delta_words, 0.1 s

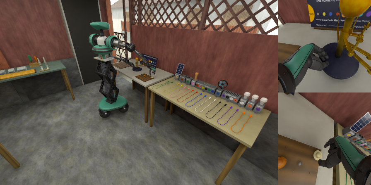R 199 786 1813, -1 100 -1, 90 1 43, 34, tips 15 13 124, 15 80 125, 6 43 74, -10 40 66, -22 39 59. L -109 818 2218, 49 85 -20, -38 0 -93, 6, tips 15 -36 124, 24 -57 125, 6 -58 125, -10 -41 66, -22 -39 60. Base. Camera 1659, -1 53 85, 100 1 0

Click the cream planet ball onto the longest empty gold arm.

R right 1 down 2 away 1 tipaway 0t500500500i500501500m500500500r500500500l501499499 L left 2 down 12 away 1 tipleft 1 open 6t501500501i500500501m500488505r500500500l500500500 B500500500
